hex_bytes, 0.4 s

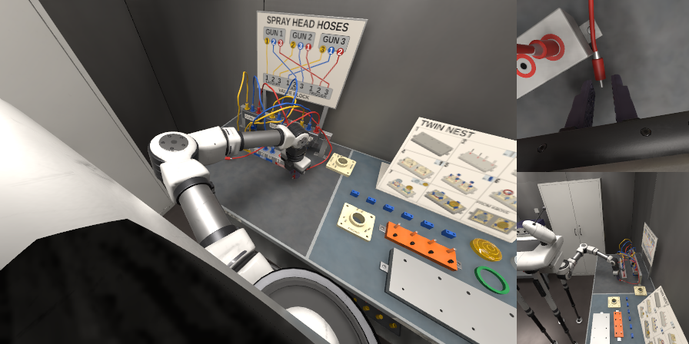R 155 554 487, 15 98 13, 65 0 -76, 22. Base. Camera 596, 0 75 67, 100 0 0

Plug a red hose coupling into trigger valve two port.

87B7EE9007CE89C8EACC2800800800
